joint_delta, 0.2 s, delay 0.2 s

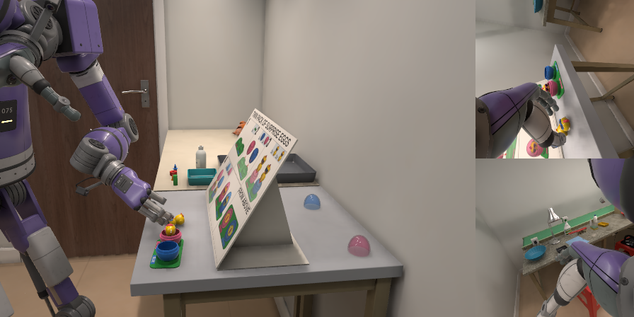R joints 138 43 -122 141 -118 115 26, 427 -242 329, 74 -9 -67, -13 -99 0, 96, tips 15 -12 123, 21 106 124, 4 106 125, -13 107 122. L joints 24 32 -62 122 -38 -79 14, 372 120 38, 47 60 -65, -78 62 0, 44, tips 15 -17 124, 24 -76 125, 6 -76 125, -10 -40 66. Torso joints 485. Base. Camera 837 -568 408, -35 90 -27, 93 37 1

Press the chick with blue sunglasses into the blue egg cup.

L507516501462507539532501t500500500i500500500m500500500r500500500 B500500500
